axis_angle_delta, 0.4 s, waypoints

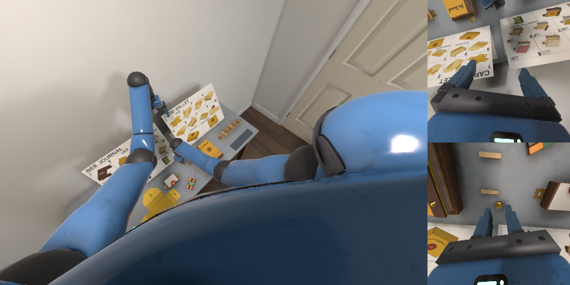R 475 34 52, 0 0 -100, -63 78 0, 31. L 643 81 337, 0 0 -100, 0 100 0, 94. Base. Camera 90 -23 951, 43 -17 -89, -37 -93 0

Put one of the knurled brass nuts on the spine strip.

right position: -0.2 0.0 -3.8; rotation: -1.00 0.06 0.00 0.6
left position: 0.0 0.0 0.0
base: 0.0 0.0 0.0
